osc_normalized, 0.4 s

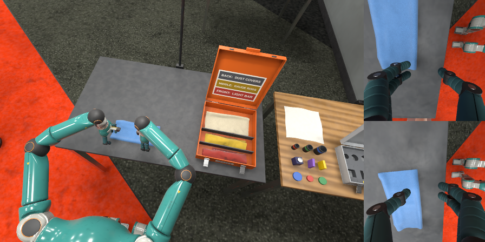R 575 -95 119, -1 -1 -100, -100 -1 1, 56, tips 0 -37 145, 12 36 147, -12 36 146. L 569 120 117, -1 -1 -100, -100 -1 1, 55, tips 0 37 145, 12 -36 147, -12 -36 147. Base. Camera 227 -304 1124, 46 4 -89, 18 -98 5

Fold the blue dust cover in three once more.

[0.281, 0.031, -0.130, 0.014, 0.005, 0.000, 0.11, 0.000, 0.000, 0.000, 0.000, 0.000, 0.000, 0.000, 0.000, 0.000, 0.276, 0.031, -0.128, 0.012, 0.003, 0.001, 0.12, 0.000, 0.000, 0.000, 0.000, 0.000, 0.000, 0.000, 0.000, 0.000, 0.000, 0.000, 0.000]
